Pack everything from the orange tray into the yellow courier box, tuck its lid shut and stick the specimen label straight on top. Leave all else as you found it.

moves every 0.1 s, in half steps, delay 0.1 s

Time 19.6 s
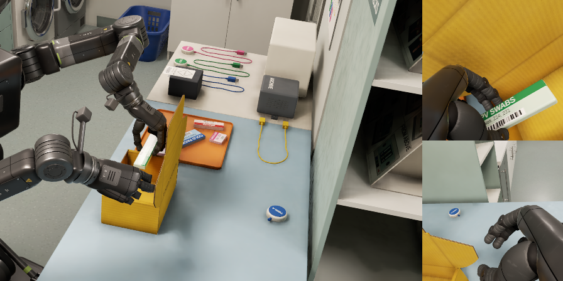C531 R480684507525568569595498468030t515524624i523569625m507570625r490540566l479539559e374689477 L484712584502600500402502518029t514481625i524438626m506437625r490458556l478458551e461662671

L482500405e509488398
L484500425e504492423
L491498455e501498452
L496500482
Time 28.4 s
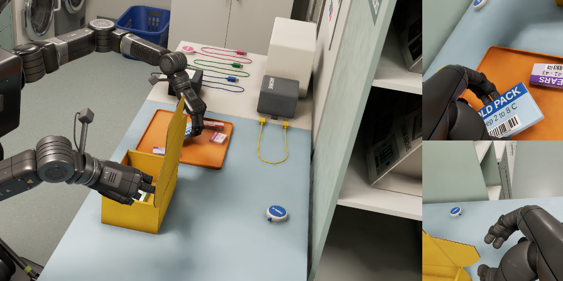C531 R480684508524567570595500467030t515524624i523569625m507570625r490540566l479539559e374689477 L511731651502600499428502569051t515493624i524427625m507427625r490460561l479460555e432684717

L436440408500472500500r500499497l500499498
L436446408500472500500
L437448404500472500500
L441452400500474500500r500499498l500499498
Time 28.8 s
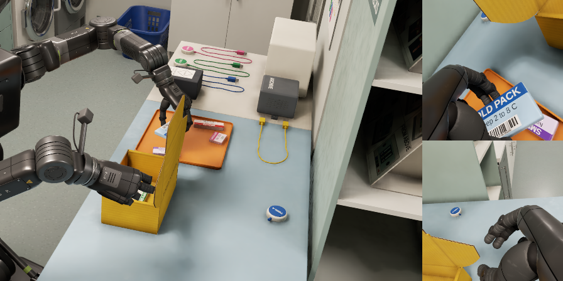C531 R479684507524567570595500467030t515524624i523569625m507570625r490540566l479539559e375689477 L499720633502600499416502555051t515493624i524427625m507427625r490459558l479460553e436680714

L447460395498476502500e561450431
L452470388498478502500e565442413
L460480388500480502500t502480498r499498499e565444396
L467490383500482500500e564452383
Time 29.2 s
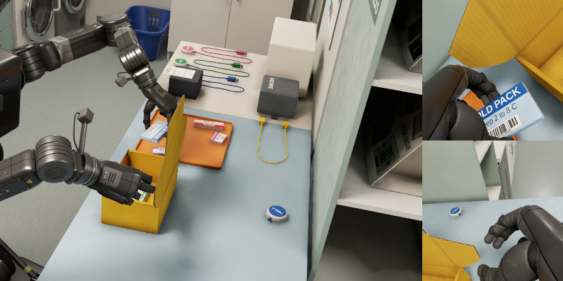C531 R480684507524567570595500467030t515524624i523569625m507570625r490540566l479539559e375689477 L489713613502600499408502540051t515493624i524427625m507427625r490458556l478459551e448671701

L475494380500484500500e557458373
L475500378500486500500e548464368
L477500380500486500500e536466365
L477500382500486498500e526476363
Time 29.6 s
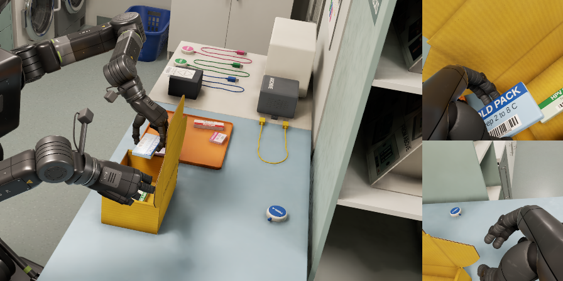C531 R480684507524567570595500467030t515524624i523569625m507570625r490540566l479539559e375689477 L484712590502600500404502530051t516493624i524427625m507427625r490457556l478459551e459662677

L479500396498486500500e515484378
L483500417498490500500e506490403
L488498447498494500500
hold
